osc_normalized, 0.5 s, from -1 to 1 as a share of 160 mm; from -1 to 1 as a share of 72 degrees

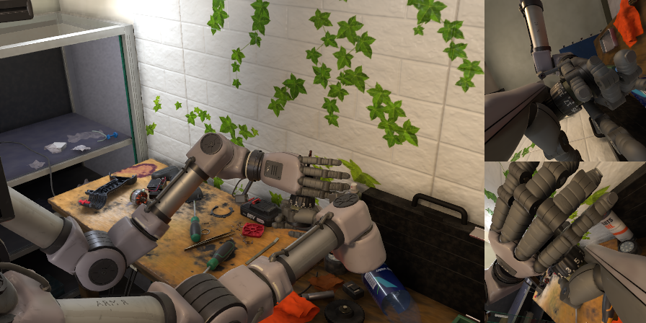R 606 116 907, -60 80 -8, 78 56 -28, 1, tips 29 60 104, 26 108 122, 5 43 111, -11 54 122, -40 102 103. L 707 77 963, 94 -24 -24, 19 96 -21, 96, tips 15 12 123, 26 -105 124, 5 -106 125, -16 -106 122, -40 -102 103. Base. Camera 97 -654 1462, 44 79 -43, 86 -50 -3

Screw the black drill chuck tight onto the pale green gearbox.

[0.000, 0.000, 0.000, 0.000, 0.000, 0.000, 1.00, 0.000, 0.000, 0.000, 0.000, 0.000, 0.000, 0.000, 0.000, 0.000, 0.000, 0.000, 0.000, 0.000, 0.000, 0.000, -0.003, 0.001, -0.002, 0.000, 0.000, 0.000, -0.15, 0.093, -0.255, 0.013, 0.000, -0.009, 0.001, 0.000, 0.129, 0.011, 0.016, 0.142, 0.012, 0.000, 0.000, 0.000, 0.000, 0.000, 0.000]
